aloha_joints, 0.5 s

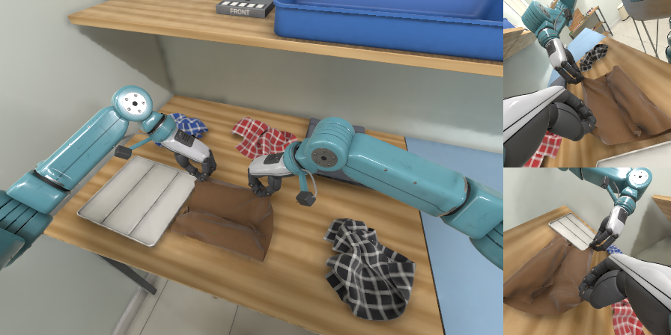R joints 71 22 -74 99 63 -61 4, 472 29 876, 0 0 -100, 37 93 0, 0, tips 15 46 121, 21 54 124, 4 56 124. L joints 51 38 -34 92 83 -86 -53, 499 199 875, 1 0 -100, -6 100 0, 0, tips 13 -47 121, 22 -51 123, 4 -54 124. Torso joints 271. Base. Head 9 49. Camera 160 12 1323, 65 10 -75, 15 -99 0
[0.887, 0.664, -0.596, 1.600, 1.443, -1.509, -0.933, 0.00, 0.013, -0.047, 0.121, 0.022, -0.051, 0.123, 0.004, -0.054, 0.124, 1.245, 0.386, -1.292, 1.733, 1.103, -1.070, 0.063, 0.00, 0.015, 0.046, 0.121, 0.021, 0.054, 0.124, 0.004, 0.056, 0.124, 0.271, 0.000, 0.000, 0.000, 0.151, 0.851]

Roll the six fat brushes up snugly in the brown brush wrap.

[0.955, 0.563, -0.638, 1.365, 1.403, -1.482, -1.062, 0.00, 0.017, -0.058, 0.116, 0.020, -0.044, 0.120, 0.005, -0.049, 0.122, 1.230, 0.349, -1.288, 1.544, 1.161, -1.001, -0.102, 0.00, 0.017, 0.058, 0.116, 0.020, 0.045, 0.120, 0.004, 0.051, 0.122, 0.271, 0.000, 0.000, 0.000, 0.152, 0.851]
